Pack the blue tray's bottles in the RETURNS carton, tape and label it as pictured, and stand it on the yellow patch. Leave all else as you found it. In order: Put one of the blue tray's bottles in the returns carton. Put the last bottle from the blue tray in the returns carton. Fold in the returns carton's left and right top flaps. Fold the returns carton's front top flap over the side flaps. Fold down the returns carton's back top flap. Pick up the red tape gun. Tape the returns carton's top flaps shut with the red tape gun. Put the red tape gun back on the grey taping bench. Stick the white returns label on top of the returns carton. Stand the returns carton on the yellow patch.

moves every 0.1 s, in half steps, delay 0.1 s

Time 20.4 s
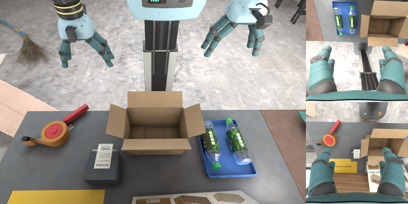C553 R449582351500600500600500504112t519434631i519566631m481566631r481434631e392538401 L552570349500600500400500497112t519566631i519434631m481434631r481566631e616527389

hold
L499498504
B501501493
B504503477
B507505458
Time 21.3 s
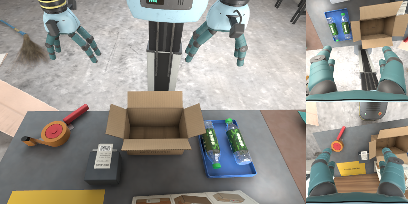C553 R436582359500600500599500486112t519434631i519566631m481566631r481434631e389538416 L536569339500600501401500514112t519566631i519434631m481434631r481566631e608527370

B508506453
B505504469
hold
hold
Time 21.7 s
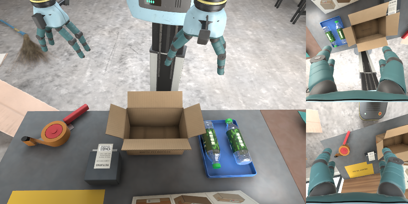C553 R427582366500600500597500474112t519434631i519566631m481566631r481434631e388538430 L524569334501600500403500526112t519566631i519434631m481434631r481566631e598526354

hold
hold
hold
R502504498 L512510500500498502500t500498500i500502500m500502500r500497500
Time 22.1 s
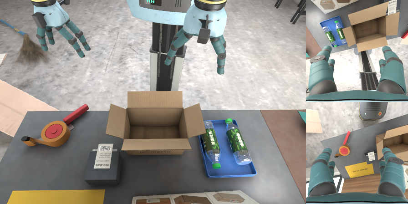C553 R428582366500600500597500475112t519434631i519566631m481566631r481434631e388538430 L525569335500600500403500526112t519566631i519434631m481434631r481566631e598526354

R503508494500498500500 L525524498499498504500t500488500i500512500m500512500r500488500
R506514489500494500500 L549548497501494508500t500488500i500512500m500512500r500488500
R509522483500492500500 L568568494503492510500t500489500i500511500m500511500r500489500
R511528477500492500500 L584586492502490514500t500489500i500511500m500511500r500489500
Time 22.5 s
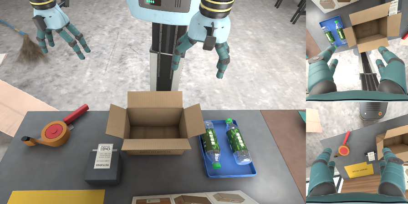C553 R428583365500600500597500476112t519434631i519566631m481566631r481434631e388538430 L529574334498600500403498524094t519555631i519444631m481444631r481556631e601529355

R514532474500490500500 L595596490502488514500t500489500i500511500m500511500r500489500
R512532473498490500500 L598602490502488516500t500491500i500511500m500511500r500490500
R510534473500490500500 L598602490502488516500t500493500i500512500m500512500r500488500
R510534475498490500500 L598602492502488516500t500498500i500503500m500503500r500497500
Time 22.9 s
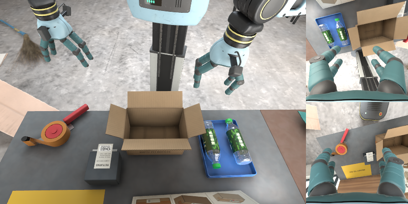C553 R430588360500600500598500481112t519434631i519566631m481566631r481434631e389539426 L542589332489599501402489518071t519543631i519456631m481456631r481544631e615538363

R508534473500490502500 L598602492500488514500t500490499i500513499m500513499r500486499
R510534473498490502500 L598602492500488514500t500501500i500499500m500499500r500501500
R508534473500490500500 L596604492500486514500t500502500
R508534473498490500500 L592606491502488514500i500494500m500494500r500506500
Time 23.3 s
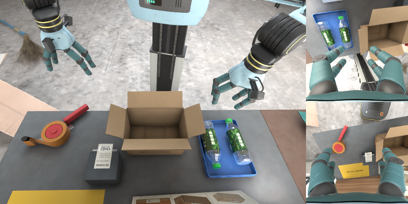C553 R431594356500600500599500486112t519434631i519566631m481566631r481434631e390540421 L557605330480598501403480512059t519538631i519463631m481463631r481537631e627546376

R508534473498490500500 L584608492502488514500
R508534473498490500500 L565614495500490512500
R508534473500490500500 L547622497501490510500
R508534473500490500500 L526630500499492508500
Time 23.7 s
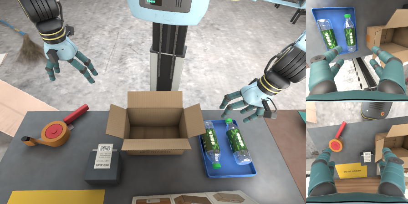C553 R432599351500600500600500492112t519434631i519566631m481566631r481434631e391541417 L569622328472596501404472505066t519542631i519459631m481459631r481541631e632550385

R508534473500490500500 L514634502499492508500
R508534475498490500500 L504634503499494508500e480518459
R507532477498490500500 L502626502499494508500
R507526483498492500500 L500604502
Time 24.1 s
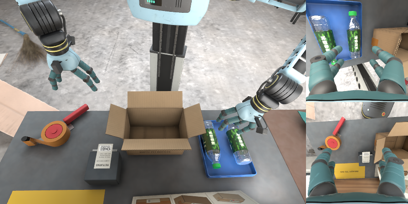C553 R434605347500600501600500497112t519434631i519566631m481566631r481434631e393543412 L572643328468595501405468501067t519542631i519459631m481459631r481541631e630553382

R506518487 L502576502499496504500
R503510494500496500500 L499546504
R500504498
hold
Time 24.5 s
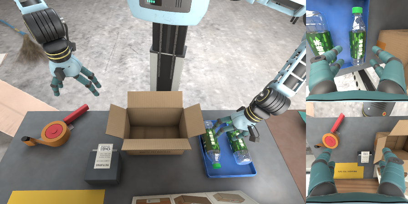C553 R434608344500600500600500500112t519434631i519566631m481566631r481434631e394544409 L572655328466594500406466499067t519542631i519459631m481459631r481541631e627556377

hold
hold
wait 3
R499498504 L497496504
hold
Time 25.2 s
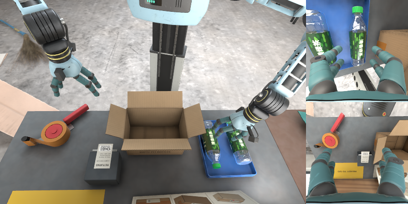C553 R434608344500600500600500501112t519434631i519566631m481566631r481434631e395544409 L572656328466594500406466499067t519542631i519459631m481459631r481541631e627556376

hold
hold
hold
L492518501
L482538501500498500500
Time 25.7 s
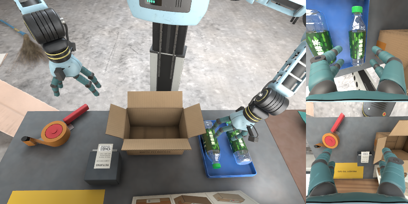C553 R434608344500600500600500501112t519434631i519566631m481566631r481434631e394544409 L572655328466594500406466499067t519542631i519459631m481459631r481541631e627556376

L471560502
L467572501
L467576501498498500500
L469574502
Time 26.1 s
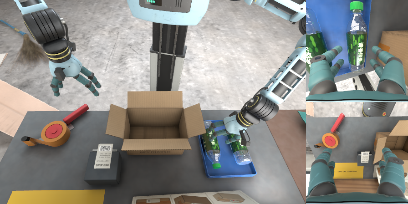C553 R434608344500600500600500501112t519434631i519566631m481566631r481434631e395544409 L568665328466594500406466498067t519542631i519459631m481459631r481541631e623559372

L475560502
L481546503
L490528503
hold
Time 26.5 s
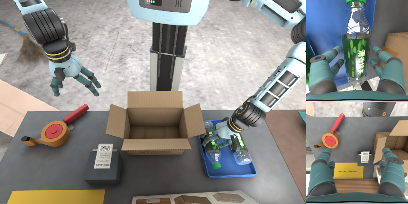C553 R434608344500600500600500501112t519434631i519566631m481566631r481434631e394544409 L564674328466594499406466498067t519542631i519459631m481459631r481541631e617565367

hold
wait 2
Lt500495500i500505500m500505500r500495500
hold
hold
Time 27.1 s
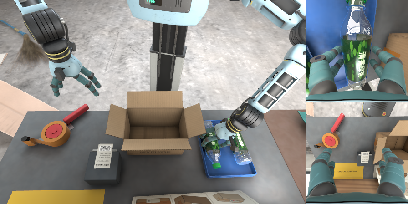C553 R434608344500600500600500501112t519434631i519566631m481566631r481434631e394544409 L563675328466594499406466498065t519541631i519459631m481459631r481541631e616566366

Lt500495500i500505500m500505500r500495500
Lt500495500i500505500m500505500r500495500
Lt500500499i500501500m500501500r500499500
Lt500497499i500506499m500506499r500495499
Lt500495499i500509499m500509499r500491499
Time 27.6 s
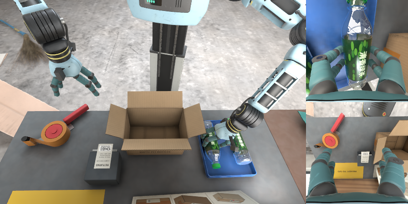C553 R434608344500600500600500501112t519434631i519566631m481566631r481434631e394544409 L563675328466594499406466498056t519536631i519463631m481463631r481536631e616566366

L500496502
L504484503r500492499
L512466502
L522434503
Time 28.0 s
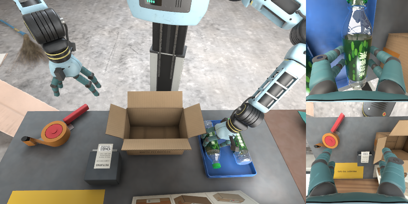C553 R434608344500600500600500501112t519434631i519566631m481566631r481434631e394544409 L564674328466594499406466498053t519535631i519465631m481465631r481535631e617566366

L530406502500496498500
L528388504500488498500
L521384505502480498500
L509388507502468500500
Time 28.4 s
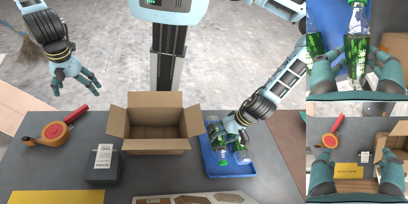C553 R434608344500600500600500501112t519434631i519566631m481566631r481434631e394544409 L568661328467594498406466495053t519534631i519465631m481465631r481534631e623559372

L497392506502458500500
L489396504502452500500
L485398504502448500500
L485400506502448500500
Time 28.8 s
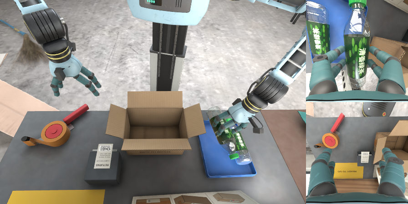C553 R434608344500600500600500501112t519434631i519566631m481566631r481434631e395544409 L568644328468594491409467475052t519534631i519466631m481465631r481534631e630554381

L485400506500446500500
L481404507500446498500
L475410506500446498500
L453426505500448500500
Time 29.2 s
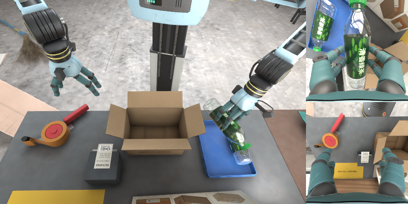C553 R434608344500600500600500501112t519434631i519566631m481566631r481434631e395544409 L566629329472594483420467450052t519534631i519466631m481465631r481534631e633551388

L431446504500448500500
L400468506502448500500e460494413
L380486507502448500500e438492384
L366496506502446500500
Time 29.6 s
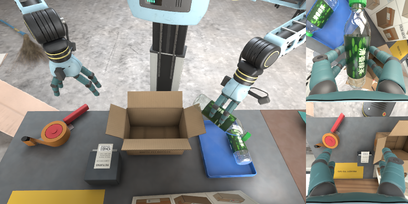C553 R434607344500600500600500501112t519434631i519566631m481566631r481434631e395544409 L555621329478595476437468429052t519534631i519466631m481465631r481534631e631550384

L362500506500446500500
L359500508500446500500
L359500510500446500500
L359500510500448500500e348504395
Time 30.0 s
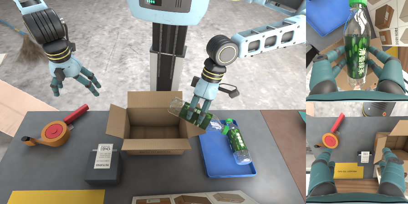C553 R434608344500600500600500501112t519434631i519566631m481566631r481434631e395544409 L534621330487595472459469414052t519534631i519466631m481465631r481534631e616550363

Re503494496 L359500510500448502500
L363500508500450502500
L371500509500452500500
L396502509500460500500
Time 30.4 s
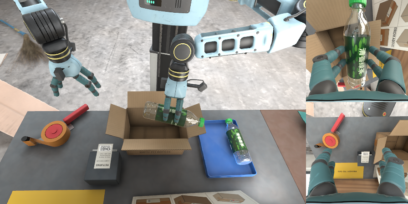C553 R434608344500600500600500501112t519434631i519566631m481566631r481434631e395544409 L513621330496595470485469406052t519534631i519466631m481465631r481534631e592550348

L422500507500470500500
L455498505500482502500
hold
R504498503
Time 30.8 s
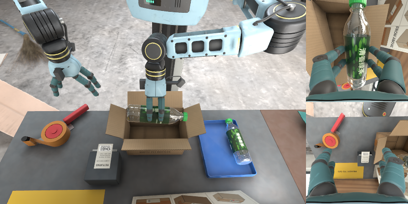C553 R434608344500600500600500501112t519434631i519566631m481566631r481434631e395543409 L500621331501595470500470405052t519534631i519466631m481465631r481534631e575552344

hold
L502500502
hold
hold
hold
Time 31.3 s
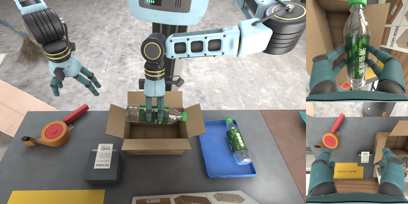C553 R434608344500600500600500501112t519434631i519566631m481566631r481434631e395543409 L500622331501595469501469405052t519534631i519466631m481465631r481534631e574552344

hold
L506500501
hold
hold
hold
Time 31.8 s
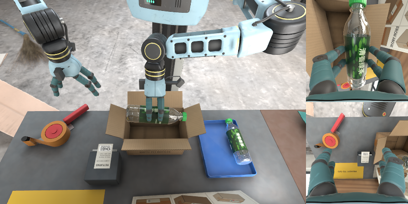C553 R434608344500600500600500501112t519434631i519566631m481566631r481434631e394543409 L500622331500595469501469405052t519534631i519466631m481465631r481534631e574552344

L502498502
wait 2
L502522502
L500548500
L500586500498498500500
L500612500
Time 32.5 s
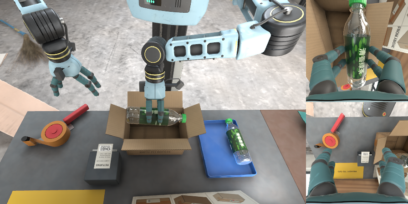C553 R434608344500600500600500501112t519434631i519566631m481566631r481434631e395543409 L500626331501595470501470405052t519534631i519466631m481465631r481534631e574554344

L502624502
L502628502
L504628503
L504628503
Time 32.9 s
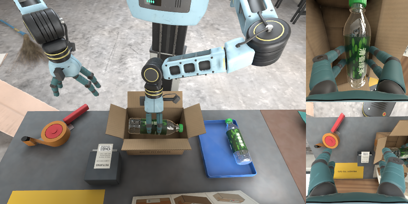C553 R434608344500600500600500501112t519434631i519566631m481566631r481434631e395543409 L500645330501595469501469405052t519534631i519466631m481465631r481534631e571563345

L504624503
L503618505
L502600502
L501580504
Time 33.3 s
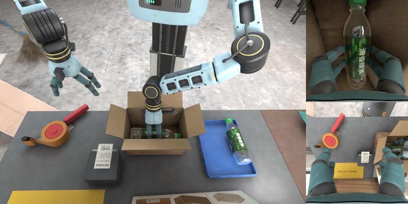C553 R434608344500600500600500501112t519434631i519566631m481566631r481434631e394543409 L500664331501595469501469405052t519534631i519466631m481465631r481534631e567573348

L502558502e482526513
L504540503
hold
hold
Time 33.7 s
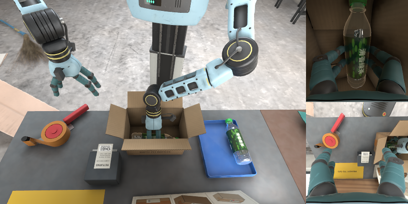C553 R434608344500600500600500501112t519434631i519566631m481566631r481434631e395543409 L500673331501595469501469405052t519534631i519466631m481465631r481534631e563579351

hold
hold
Lt500497500i500504499m500505499r500495499
Lt500499500i500501500m500502500r500498500
Lt500501500i500499500m500499500r500501500
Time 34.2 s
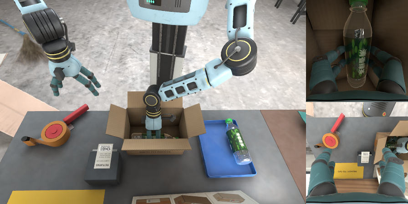C553 R434608344500600500600500501112t519434631i519566631m481566631r481434631e395543409 L500674331501595468501468405054t519536631i519466631m481465631r481535631e563579351

L504504501t500503500i500497500m500497500r500503500
Lt500504500i500495500m500495500r500504500
Lt500505500i500493500m500493500r500506500
Li500495500m500495500r500504500
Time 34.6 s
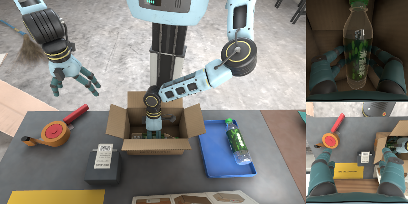C553 R434608344500600500600500501112t519434631i519566631m481566631r481434631e395543409 L500674331501595469501469405061t519539631i519462631m481462631r481539631e563579351

L502498502t500502500m500498500
L502496502
L502482502
L502464500
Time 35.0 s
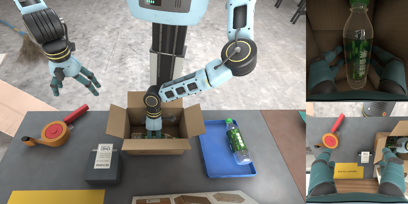C553 R434608344500600500600500501112t519434631i519566631m481566631r481434631e395543409 L500674331501595469501469405067t519542631i519458631m481458631r481542631e563579351

L502430500
L502400500
L502374500
L502360500e532426474
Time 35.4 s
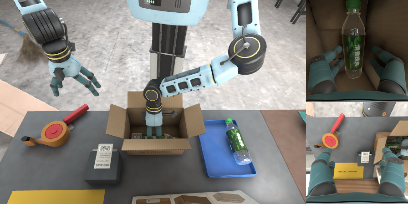C553 R434608344500600500600500501112t519434631i519566631m481566631r481434631e395543409 L500663331501595469501469405067t519542631i519458631m481458631r481542631e566575349

L504354501e530424478
L506356501502502500500e531426482
L520370501505508497500e538430487
L534390501507514495500
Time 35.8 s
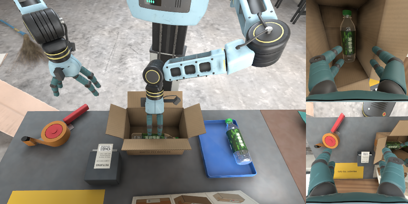C553 R434608344500600500600500501112t519434631i519566631m481566631r481434631e395543409 L500641330500595469501469405067t519542631i519458631m481458631r481542631e571564346

L561420499509524491500
L583448498512534488500
L599468498514540486500
L607480500516544484500
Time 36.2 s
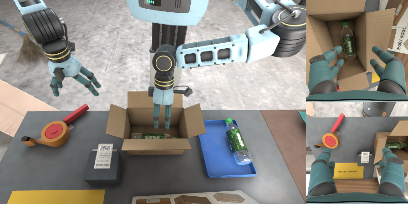C553 R434608344500600500600500501112t519434631i519566631m481566631r481434631e394543409 L509629330500596473487473404067t519542631i519458631m481458631r481542631e581555345

L611484500516546484500
L611486498519548483500
L611486498519548483500
L611486498519548483500e577478540
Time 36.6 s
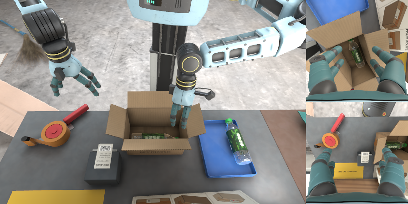C553 R434608344500600500600500501112t519434631i519566631m481566631r481434631e394543409 L526627330503598481462484409067t519542631i519458631m481458631r481542631e596551349

L609486500516546484500e573480541
L609488500516546484500e570484545
L609488500516546484500e564490546
Re503498496 L611486500517546482500e558490547
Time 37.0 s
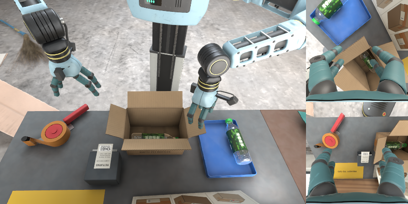C553 R434608344500600500600500501112t519434631i519566631m481566631r481434631e395543409 L543625330507599489439496421067t519542631i519458631m481458631r481542631e608548356

L611486500517548482500
L609490500517548482500
L603502499517548482500
L597520500517546482500
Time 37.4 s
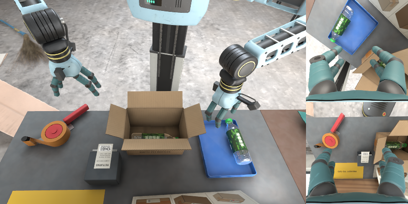C553 R434608344500600500600500501112t519434631i519566631m481566631r481434631e395543409 L560623329514599495421508439067t519542631i519458631m481458631r481542631e618547364

L587552501517546482500
L579580501517546482500
L570606502516548484500
L564618501516548484500
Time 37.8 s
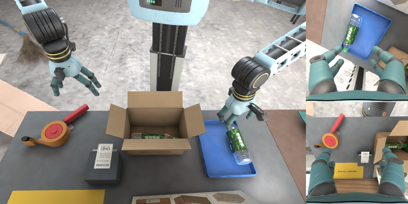C553 R434608344500600500600500501112t519434631i519566631m481566631r481434631e395543409 L574631329522598500410520461067t519542631i519458631m481458631r481542631e622549368

L560622503516546484500e476526474
L556616504514542486500
L546596503512536488500
L534570503507528491500
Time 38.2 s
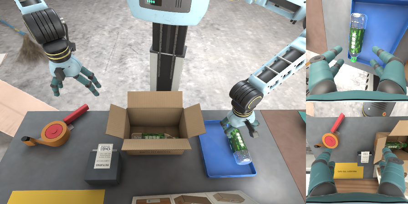C553 R434608344500600500600500501112t519434631i519566631m481566631r481434631e395543409 L584650329530595503406530486067t519542631i519458631m481458631r481542631e619553365

L520542503
hold
hold
hold
